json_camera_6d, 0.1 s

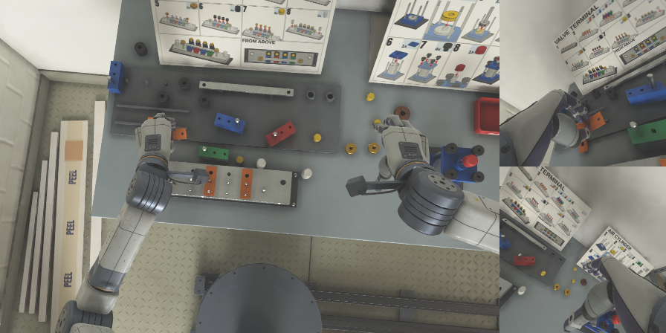R 251 -20 831, -1 16 99, 8 -98 16, 96, tips 15 -12 123, 21 106 124, 4 106 125, -13 107 122, -28 104 102. L -190 -78 1020, 1 -13 99, 10 99 12, 11, tips 15 -33 124, 23 -57 125, 6 -60 126, -10 -42 58, -22 -41 52. Camera 1078, 1 -16 -99
{"right": {"position": [0.251, -0.020, 0.831], "rotation": [-0.996, -0.085, -0.001, 0.084, -0.984, 0.159], "gripper": 0.096, "thumb": [0.015, -0.012, 0.123], "index": [0.021, 0.106, 0.124], "middle": [0.004, 0.106, 0.125], "ring": [-0.013, 0.107, 0.122], "little": [-0.028, 0.104, 0.102]}, "left": {"position": [-0.190, -0.078, 1.020], "rotation": [0.995, -0.096, -0.018, 0.098, 0.987, 0.125], "gripper": 0.011, "thumb": [0.015, -0.033, 0.124], "index": [0.023, -0.057, 0.125], "middle": [0.006, -0.060, 0.126], "ring": [-0.010, -0.042, 0.058], "little": [-0.022, -0.041, 0.052]}}

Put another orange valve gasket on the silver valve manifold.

{"right": {"position": [0.250, -0.020, 0.831], "rotation": [-0.996, -0.085, -0.001, 0.084, -0.984, 0.158], "gripper": 0.096, "thumb": [0.015, -0.012, 0.123], "index": [0.021, 0.106, 0.124], "middle": [0.004, 0.106, 0.125], "ring": [-0.013, 0.107, 0.122], "little": [-0.028, 0.104, 0.102]}, "left": {"position": [-0.182, -0.068, 0.989], "rotation": [0.988, 0.153, 0.003, -0.152, 0.985, 0.077], "gripper": 0.000, "thumb": [0.015, -0.038, 0.122], "index": [0.023, -0.055, 0.124], "middle": [0.007, -0.056, 0.124], "ring": [-0.010, -0.042, 0.058], "little": [-0.021, -0.041, 0.052]}}
